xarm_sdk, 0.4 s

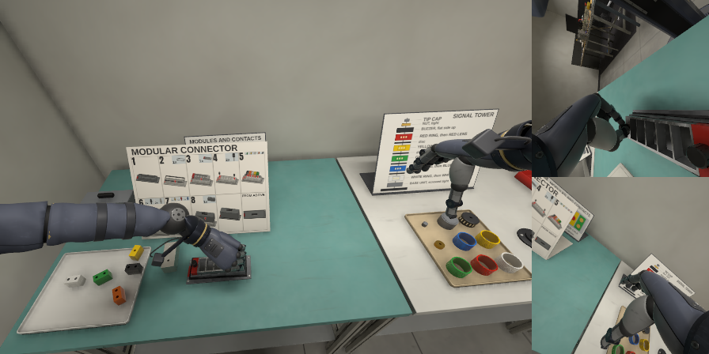R 408 -364 337, 0 0 -100, 100 0 0, 96, tips 15 -12 123, 21 106 124, 4 106 125, -13 107 122, -28 104 102. L 444 37 56, 33 -42 -85, 79 62 0, 0, tips 19 -40 122, 16 -59 126, 7 -45 62, -10 -42 56, -22 -41 51. Base. Head -6 43. Camera 133 -8 654, 73 -7 -68, -10 -99 0
right.set_servo_cartesian([408.3, -364.3, 336.6, 179.9, 0.0, 90.0])
right.set_gripper_position(850)
right.move_thumb(14.9, -12.0, 123.1)
right.move_index(21.1, 105.6, 124.2)
right.move_middle(3.9, 106.2, 125.3)
right.move_ring(-12.5, 106.7, 121.6)
right.move_little(-28.2, 104.4, 102.2)
left.set_servo_cartesian([444.1, 37.3, 56.2, -179.9, 32.2, 128.3])
left.set_gripper_position(0)
left.move_thumb(19.3, -39.7, 122.3)
left.move_index(15.6, -59.5, 125.6)
left.move_middle(6.8, -44.7, 62.5)
left.move_ring(-10.5, -42.4, 55.8)
left.move_little(-21.8, -41.4, 50.9)
base.move(0.0, 0.0, 0.0)
head.move(-5.8, 42.9)

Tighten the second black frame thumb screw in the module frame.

right.set_servo_cartesian([408.0, -364.5, 336.7, 179.9, 0.0, 90.0])
left.set_servo_cartesian([444.2, 36.6, 56.3, -180.1, 32.3, 111.2])
left.move_thumb(18.6, -69.7, 106.3)
left.move_index(24.6, -19.1, 101.5)
left.move_middle(6.8, -44.7, 62.4)
left.move_ring(-10.6, -43.0, 55.6)
left.move_little(-21.0, -40.6, 51.5)
base.move(-0.1, 0.0, 0.0)
